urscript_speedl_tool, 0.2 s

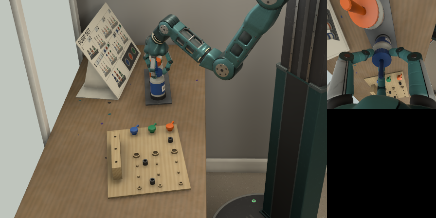R -74 968 1696, -5 100 1, 72 4 -70, 41, tips 0 -28 151, 25 15 151, -24 14 151. Base. Camera 1094, -3 56 83, 100 5 0

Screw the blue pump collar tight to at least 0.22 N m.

speedl(in_tool([0.001, 0.002, 0.001, 0.03, 0.09, 1.54]), a=5)
rq_move(214)
set_thumb([0.000, 0.067, -0.046])
set_index([-0.084, -0.047, -0.075])
set_middle([0.079, -0.045, -0.076])
set_base([0.000, 0.000, 0.00])
